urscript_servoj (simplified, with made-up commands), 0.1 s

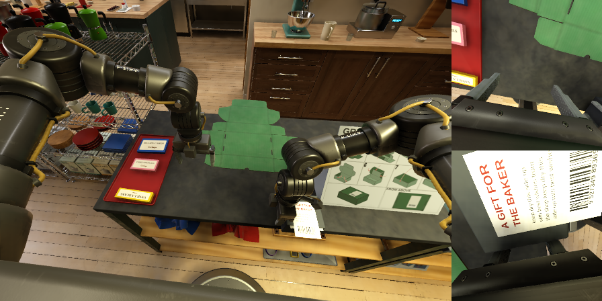R joints 86 19 -117 120 -67 -17 97, 385 -151 30, 0 0 -100, -100 -1 0, 60. L joints 100 20 -111 104 -70 4 -6, 499 150 138, 0 0 -100, 0 -100 0, 106. Torso joints 764. Base. Camera 127 7 656, 64 6 -77, 10 -100 0
right: servoj([1.5013, 0.3340, -2.0445, 2.0895, -1.1642, -0.2922, 1.6973])
right: rq_move(116)
left: servoj([1.7376, 0.3480, -1.9414, 1.8213, -1.2304, 0.0771, -0.1126])
left: rq_move(9)
set_torso([0.764])
set_base([0.000, 0.000, 0.0000])

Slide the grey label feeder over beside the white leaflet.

right: servoj([1.4979, 0.3871, -2.0541, 2.1182, -1.1570, -0.3133, 1.6671])
left: servoj([1.7387, 0.3423, -1.9404, 1.8194, -1.2326, 0.0787, -0.1086])
set_base([0.000, 0.000, 0.0009])
